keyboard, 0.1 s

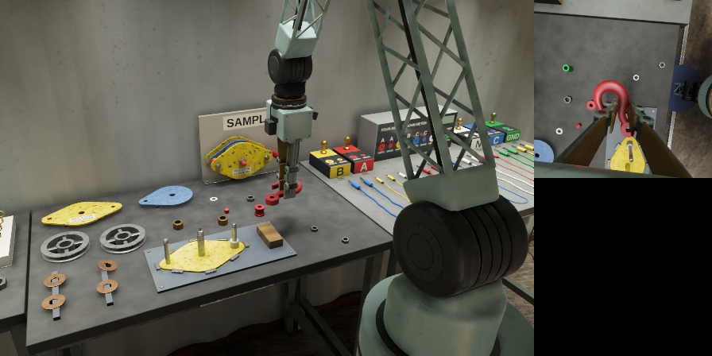R 62 557 1077, 1 100 2, 37 1 -93, 23. Camera 694, 0 44 90, 100 -1 0

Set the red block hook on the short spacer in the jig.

> a15 f1 s17 e5 x12
